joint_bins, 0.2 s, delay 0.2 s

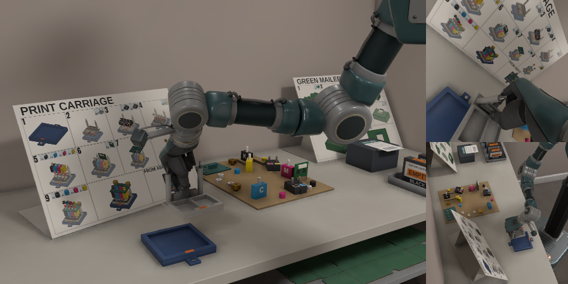R joints 23 11 -43 90 -12 -101 64, 499 -84 95, -21 -17 -96, 84 -54 -9, 0, tips 14 36 124, 16 56 125, 7 45 63, -10 43 56, -22 42 51. Torso joints 911. Base. Camera 53 692 445, 42 -87 -26, -90 -44 1

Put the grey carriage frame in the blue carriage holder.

131 121 122 111 127 134 136 0 128 128 128 128 128 128 128 128 128 128 128 128 128 128 128 128 128 128 128
